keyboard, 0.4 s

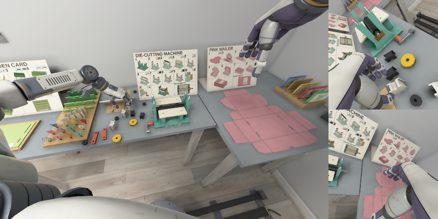R 232 135 308, 0 100 0, 23 0 97, 96, tips 15 -12 123, 21 106 124, 4 106 125, -13 107 122, -28 104 102. L -240 463 465, 1 100 0, -100 1 -7, 42, tips 15 -18 124, 21 -75 126, 4 -76 125, -12 -76 122, -28 -78 109. Base. Camera 540, 0 72 69, 100 0 0

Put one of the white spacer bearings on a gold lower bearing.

L> f12 s4 x9 thumb 0 -5 0 index 0 5 0 middle -1 5 0 ring 0 6 0 little 0 6 0
